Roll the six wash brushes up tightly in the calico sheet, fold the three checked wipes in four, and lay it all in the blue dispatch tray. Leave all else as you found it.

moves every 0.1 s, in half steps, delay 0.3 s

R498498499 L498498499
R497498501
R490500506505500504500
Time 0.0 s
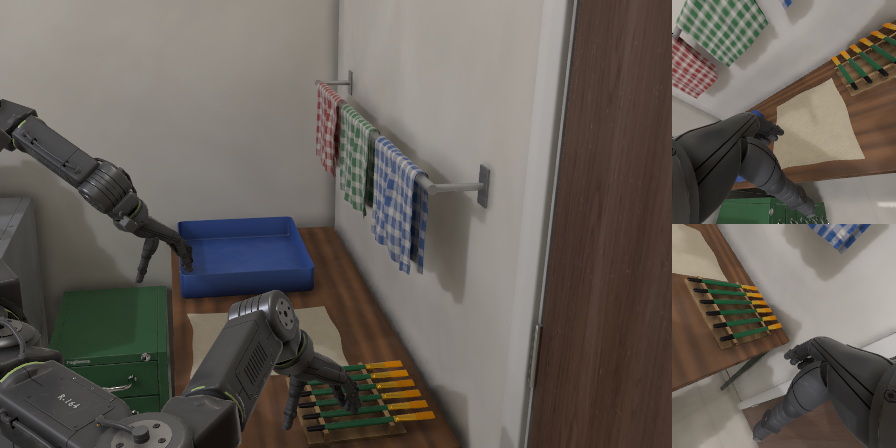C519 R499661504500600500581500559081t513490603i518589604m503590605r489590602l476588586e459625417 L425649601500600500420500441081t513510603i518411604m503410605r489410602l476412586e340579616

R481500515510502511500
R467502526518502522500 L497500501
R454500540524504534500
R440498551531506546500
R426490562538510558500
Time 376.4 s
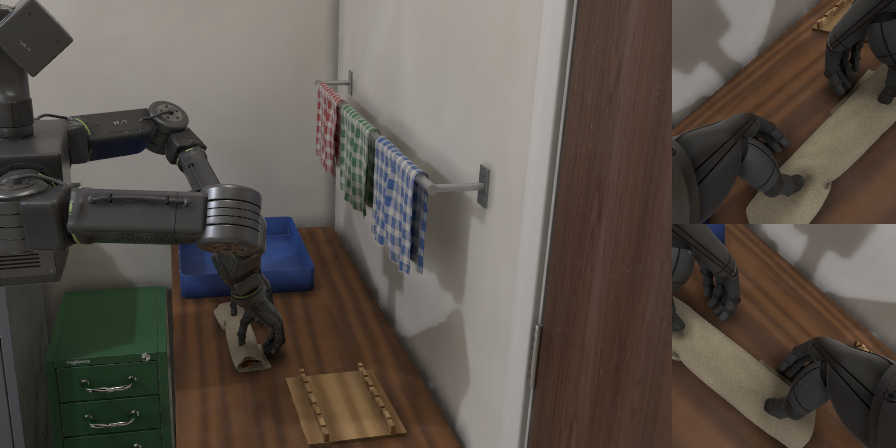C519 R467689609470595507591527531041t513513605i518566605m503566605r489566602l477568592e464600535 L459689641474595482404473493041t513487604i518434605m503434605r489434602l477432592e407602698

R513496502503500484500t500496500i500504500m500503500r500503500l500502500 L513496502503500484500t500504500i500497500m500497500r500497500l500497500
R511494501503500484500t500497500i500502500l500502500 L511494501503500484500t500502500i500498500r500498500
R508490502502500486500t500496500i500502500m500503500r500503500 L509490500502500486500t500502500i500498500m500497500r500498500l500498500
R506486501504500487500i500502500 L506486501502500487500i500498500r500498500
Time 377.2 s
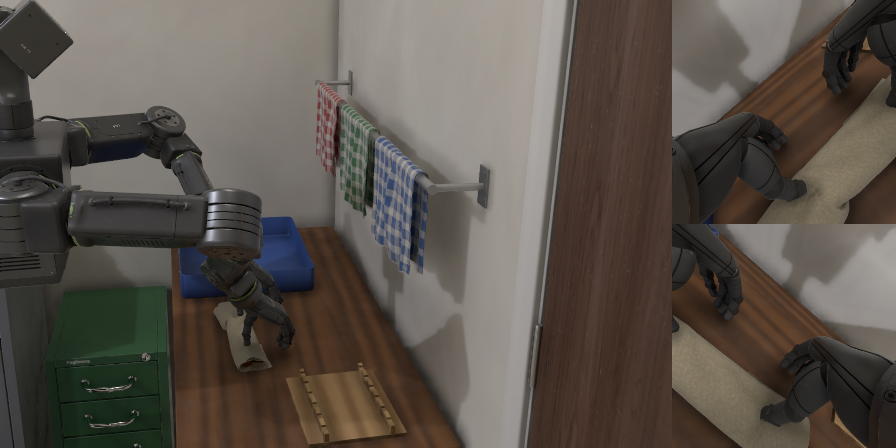C519 R471688610488599510594508532055t513505605i518572605m503572605r489573602l477574592e464601535 L464688642493599486401491492053t513493604i518428605m503428605r489428602l477426592e404605699

R500484500501500494500 L501484498501500494500
L501488498
R501494498
R499496497501500498500 L498496499
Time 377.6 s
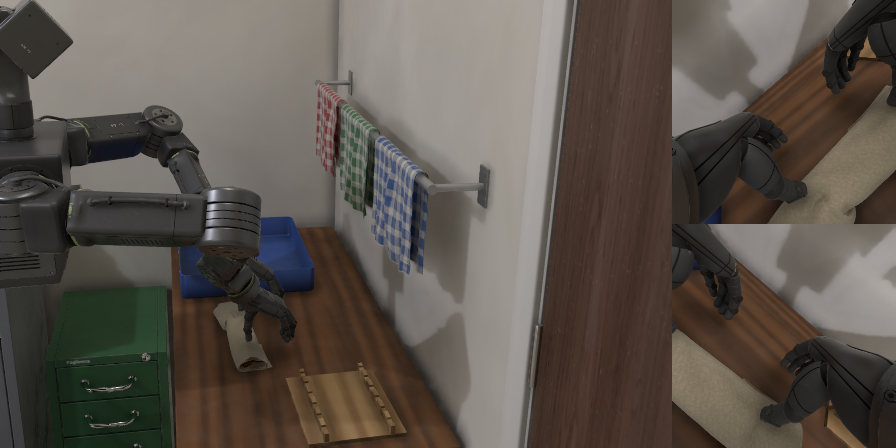C519 R472684611494599512595502532057t513504605i518574605m503574605r489574602l477575592e464600534 L465684642498599487400497492056t513495604i518427605m503427605r489426602l477424591e403605701

hold
hold
R498500499
hold
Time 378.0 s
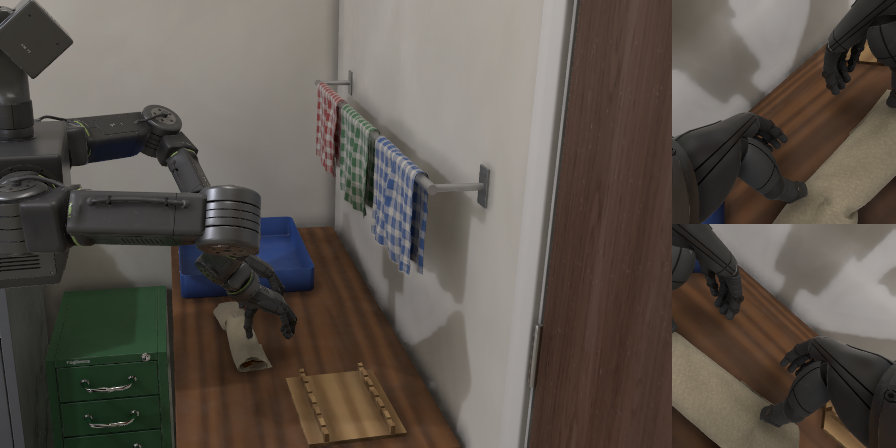C519 R472683611495599512595500532057t513504605i518574605m503574605r489574602l477575592e464600534 L465683642500599487400499492056t513495604i518427605m503427605r489426602l477424591e402604701

hold
R496498498 L496500498
R493498497t500499500i500501500m501501500r500501500l500501500 L492500498
R488498497e500494504 L487500496501500498500
R482500496t500498500i500502500m500502500r500502500l500502499 L480500495t500499500r500501500l500501500
R476500495499500497500 L477500493502500496500
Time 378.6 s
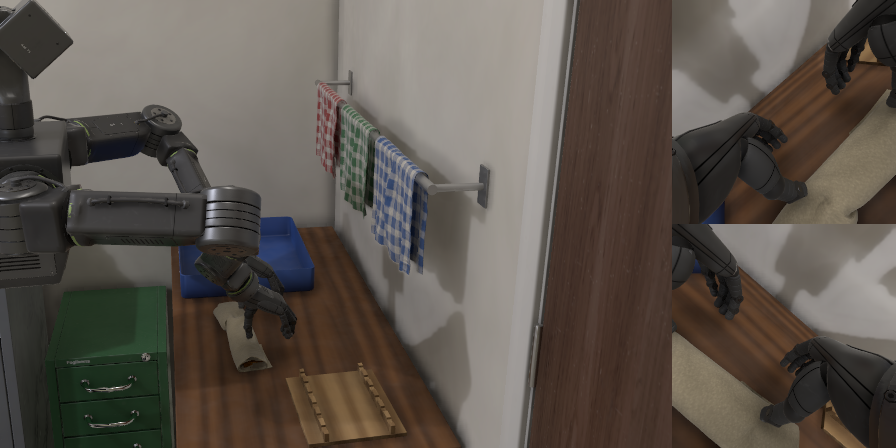C519 R472683610496599512595500532057t513504605i518574605m503574605r489574602l477576592e464600534 L465683642500599487400499492056t513495604i518427605m503427605r489426602l477424591e402604701

R472500493t500498500i500503500m500502500r500502500l499503499 L472500493502498496500i500501500
R470500492m500502500 L470500492
R470502492501500498500t500497500i500502500m500503500r500503500l499505498 L468500493500500496500m500501500e491502505
R472504493t500498500m500502500l500503499 L470502492500500496500e491506505
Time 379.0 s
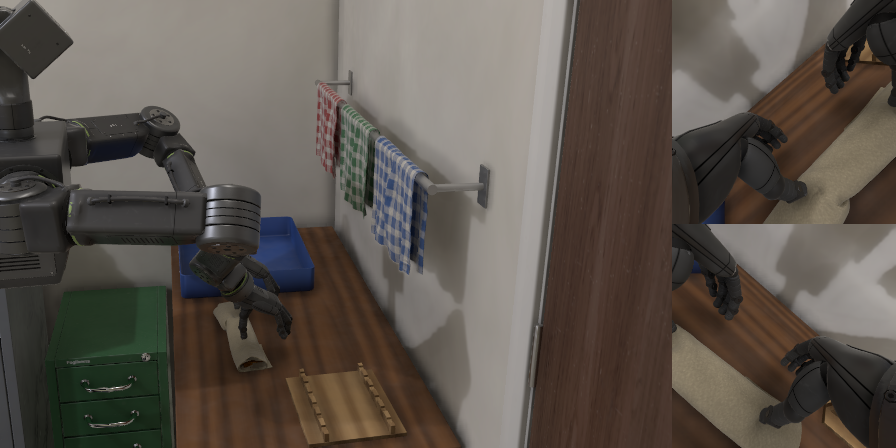C519 R469683610497599512595499532061t513503605i518576605m503576605r489576602l478575592e464599535 L462683642501599488400500492055t513494604i518427605m503427605r489426602l477425591e401605702

R474508494499500497500r500501500 L474506494
R480514495500500496500 L478514494501500498500
R484520497 L484520497501500498500r500501500
R490524497 L488526497501500498500
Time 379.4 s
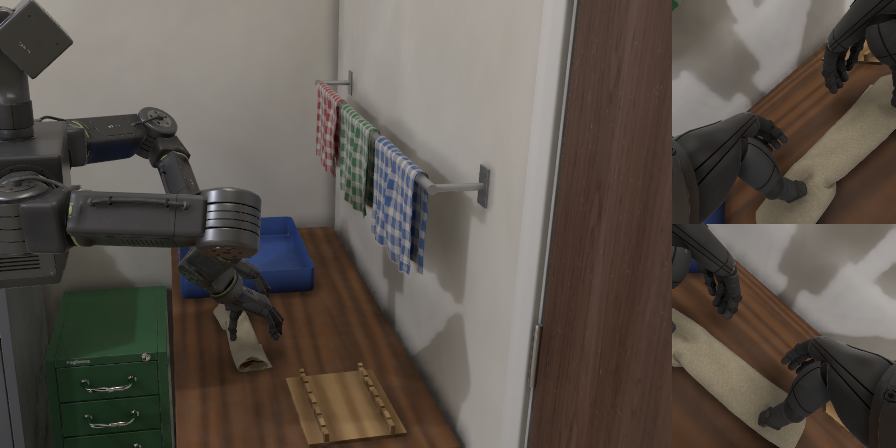C519 R465684609498599512595498532066t512500605i518578605m503579605r489579602l477579590e464601535 L457684641504599488400503491054t513494604i518427605m503427605r489427602l477425591e399606703

R493526497 L493528497501500498500
R497524496501500498500e499516506 L495526497501500498500
R497522496 L496522498
R496518498 L496516498
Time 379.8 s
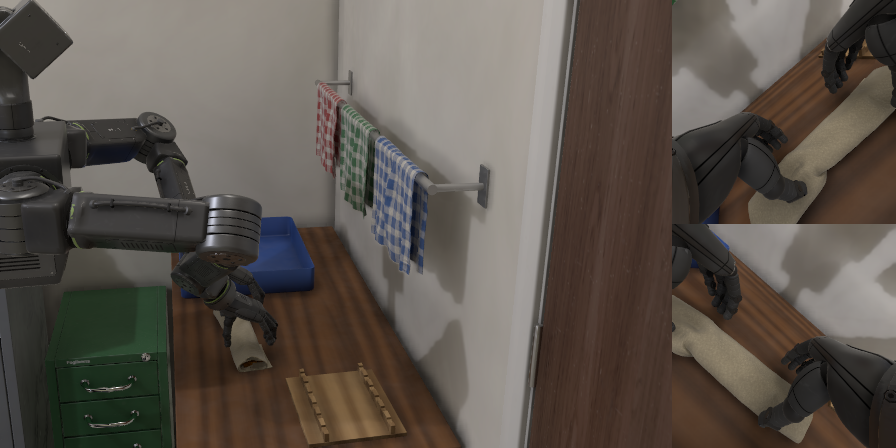C519 R463687609499599512595497532066t512500605i518578605m503579605r489579602l477580590e464604536 L455687640505599489400504491054t513494604i518427605m503428605r489427602l477425591e398609703

R496514500 L498514499
R496512498 L498510499
R496510498t500502500i500498500m500497500r500498500l500498501 L496510498t500498500i500502500m500502500r500502500l500502500
Rt500504500m500499500r500497500l500497501 Lt500494500i500503500m500501500r500506500l500507500
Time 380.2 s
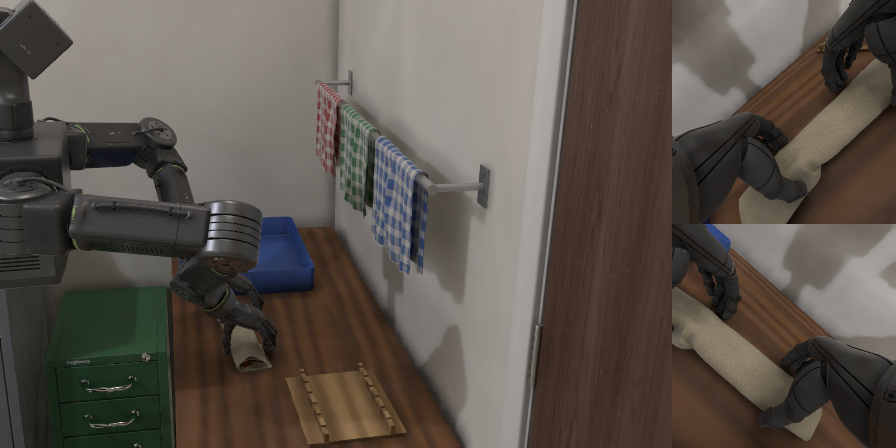C519 R462691608500599512595496532066t512500605i518578605m503579605r489579602l477580590e464606537 L454691640505599489400504491054t513494604i518427605m503428605r489427602l477425591e398612703

R498504499t500509500i499495500m500497500r500495500l500495502 L496504498t500497500m500502500r500502500l500503500
Rt500503500m500496500l500497501 L498502499501500498500t500496500i500502500r500505500l500504500
Rt500502500m500498500r500494500l500495501 Lt500492500i500504500m500503500r500504500l500503500
Rt500507500i500495500m500496500r500494500l500494500 Lt501488499i500507500m500504500r500504500l500504500
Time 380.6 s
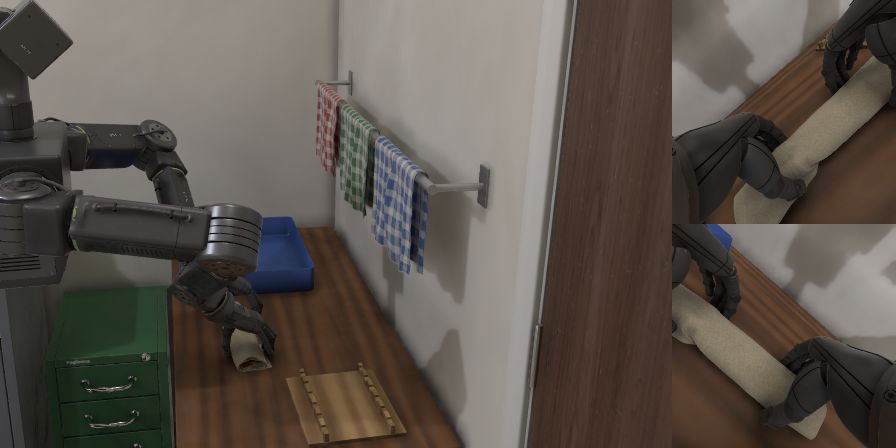C519 R462692608500599512595496532061t513503605i518576605m503577605r489577602l477577591e464608537 L454692640505599489400504491049t513491604i518430605m503429605r489431602l477430591e398614702

R499498497501500498500t500504500m500496500r500496500l499498500 Lt501488499i500507500m500504500r500503500l500503500
Rt500503500i500496500m500495500l499500499 L501500498t501490499i500507500m500505500r500504500l500504500
Rt500503500i500496500m500495500r500497500l500498499 Lt500492499i500507500m500505500r500505500l500505500
R498500499m500495500 Lt500495499i500505499m500505499r500505500l500505500
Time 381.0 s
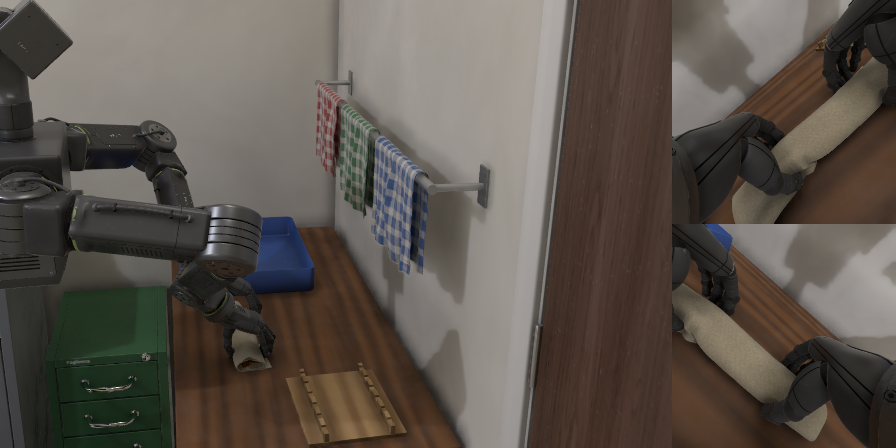C519 R462693608500599512595496532050t513509605i517570605m503573605r489570602l478570593e464608537 L454693640506599489401505491038t513483604i518434605m503432605r489435602l477434591e398614702

Rm500499500r500495500l500495500 Lt500496499r500504500l500504500
R500500500t500508499i500496500m500499500r500495500l500496500 Lt500498500i500503499m500501500r500501500l500501500
Rt501513498i500493499m500498499l500496500 Lt500502501i500501500m500499501r500497500l500497500
Rt501512498i500493499m500496499r500496500l500497500 L500498500i500500501r500499500l500499500
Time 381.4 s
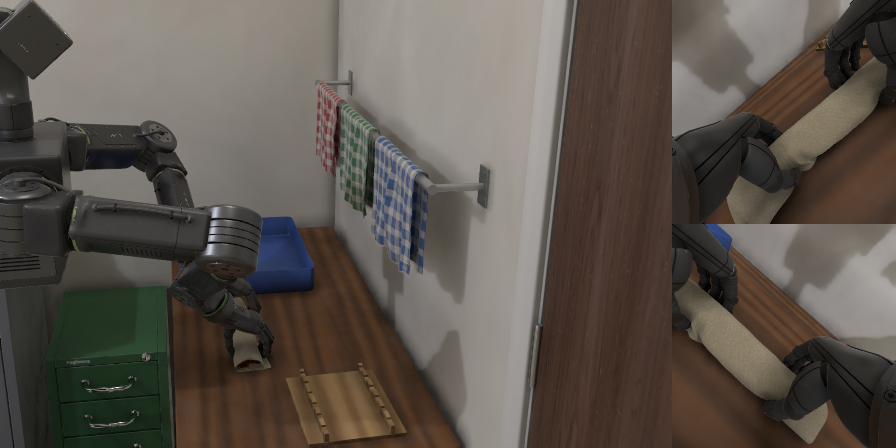C519 R462693608501599513595495532042t513512605i517566605m503567605r489567602l477568592e464608537 L454693640506599489401505491028t513479604i518438605m503438605r489441602l477439591e398614702

Rt501510498i500494499m500495500r500496500l500496500 Lt500496499i500502500m500501500r500502500l500502500
Ri500494499r500496500 Lt500490498i500506499m500503499r500504500
Rt500508498i500494499m500497500r500496500l500497500 Ll499503500
Rt500507499i500494500m500497500r500496500l500497500 Lt500490498m500503500
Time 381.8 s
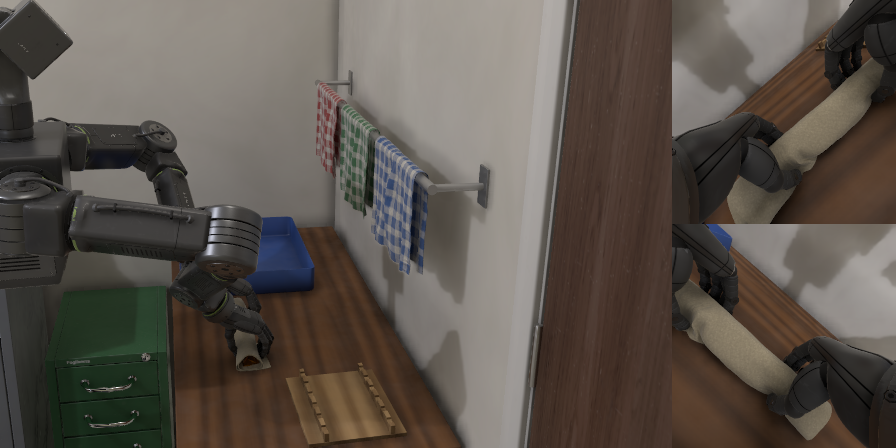C519 R462693608501599513595495532031t513520604i517562605m503564604r489562602l477563592e464608537 L455693640506599489401505491031t513481604i518438605m503438605r489440602l477439591e398614702

Rt500506500i500495500m500497500r500497500l500497500 Lt500492498i499506499r500501500l500502500
Rt500506499r500497500l500497500 Lm500502500r500502500
Rt500507499i500494499m500497500r500496500l500497500 Lt500493498i500507499m500502499l500502500
Ri500494499m500497500l499497500
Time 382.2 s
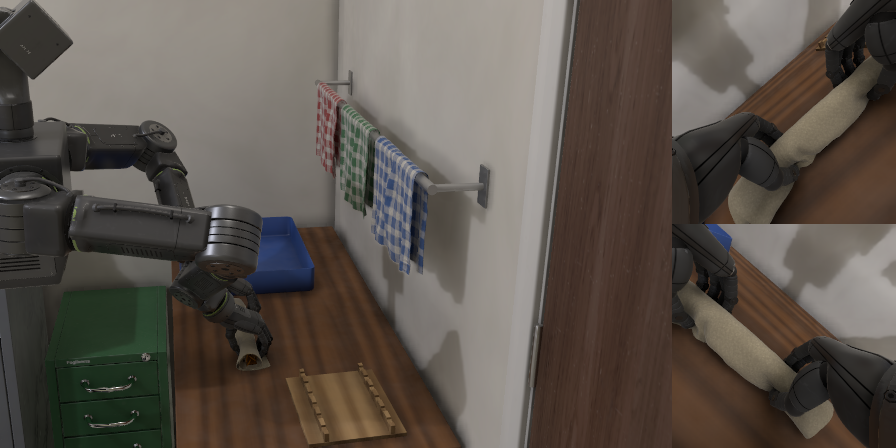C519 R462693609501599513595495532022t513525603i517558605m504560605r489558603l477559592e464608537 L455693640506599489401505491022t513475603i518440605m503441605r489444602l477442591e398614702

Ri500494499 Lm500502500
Rt501507498i500494499m500497499r500497499l500497500 Lt501493498r500501500
Rt501508498i500494499
Ri500494499 Ll500501500
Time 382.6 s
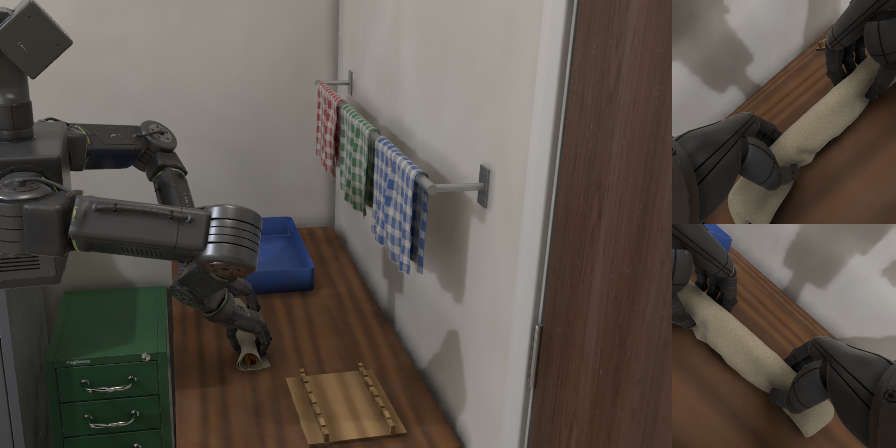C519 R462692609501599513595495532018t513526603i518556605m504557605r489554603l477555592e464608537 L455693640506599489401505491020t513474603i518441605m503442604r489445602l477443592e398614702

Ri500494499 Li499507499
Rr501498500
Rm500498500l500499500 Lt501492498r500501500
Ri499494499r500497500 Lm500502499l500502500
Rt500509498
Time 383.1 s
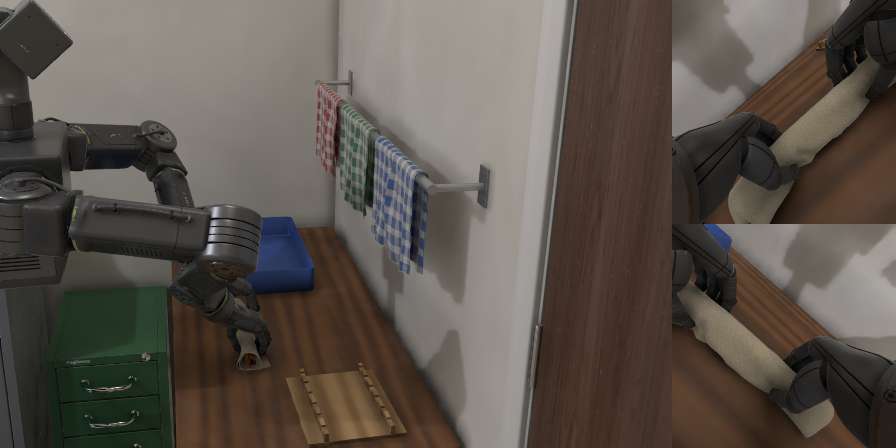C519 R462692609501599513595495532017t513526604i518555605m504555604r489553602l477554592e464608537 L455693640506599489400505491019t513474603i517441605m503443605r489446602l477444592e398614702

Ri500493499l500498500
Ri500493498
Rt501510497m500498500r501497499
hold
Rt501510497
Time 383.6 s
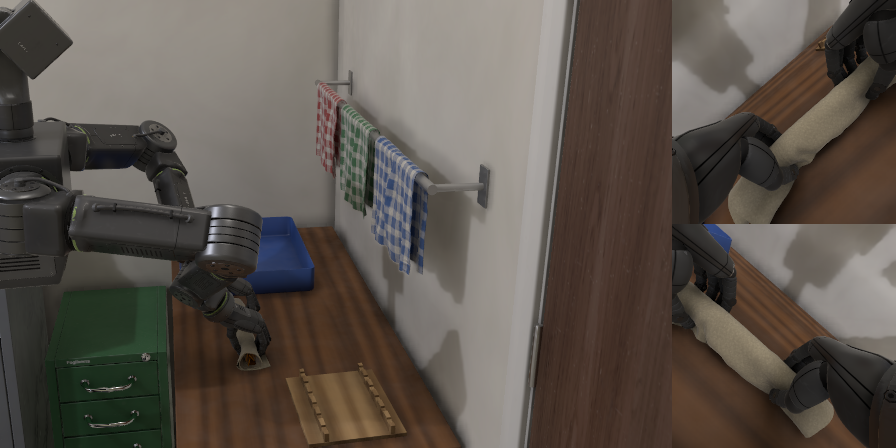C519 R462692609501599513595495532017t513526604i517555605m503555604r489552603l477553592e464608537 L455693640506599489400505491019t513474603i517441605m503443604r489447602l476444592e398614702

hold
hold
hold
hold
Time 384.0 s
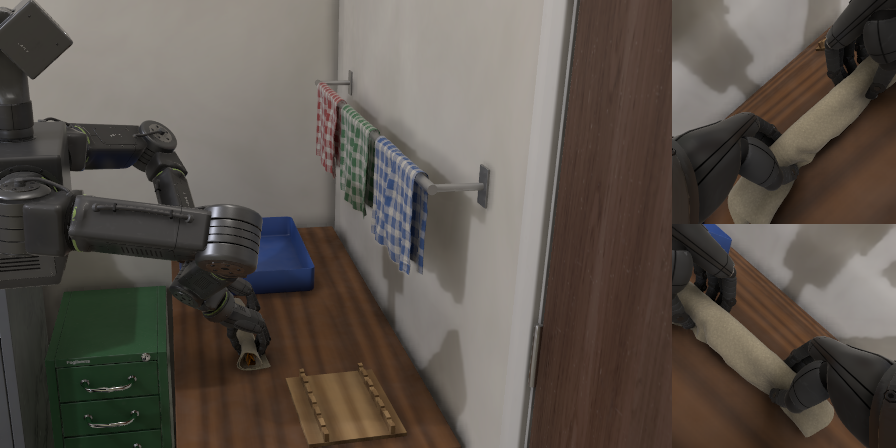C519 R462692609501599513595495532015t513527604i518554605m503554605r490552603l477552592e464608537 L455693640506599489400505491019t513474603i517441605m503443604r489447602l476445592e398614702

hold
hold
hold
hold
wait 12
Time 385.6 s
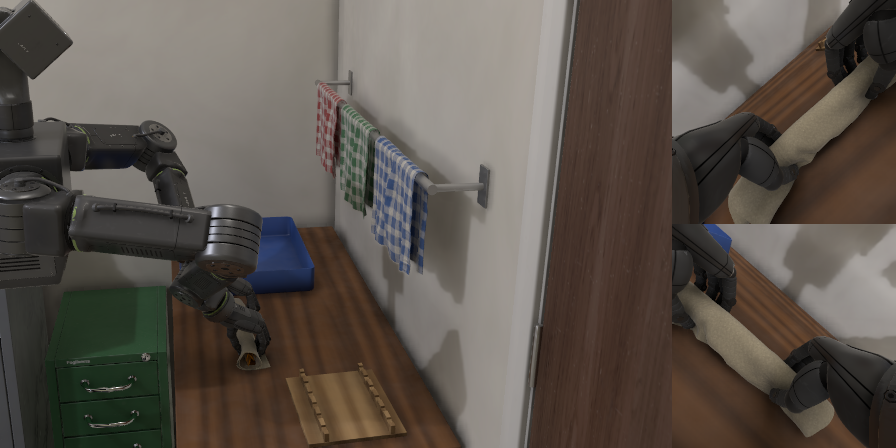C519 R462692609501599513595495532015t513527604i518554605m503554605r490552603l477552592e464608537 L455693640506599489400505491019t513474603i517441605m503443604r489447602l476445592e398614702

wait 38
R497500496 L498496499
R499496497 L499492497
R499488497 L501484498500500500500
R498482499499500502500 L503476499499500502500e504480500
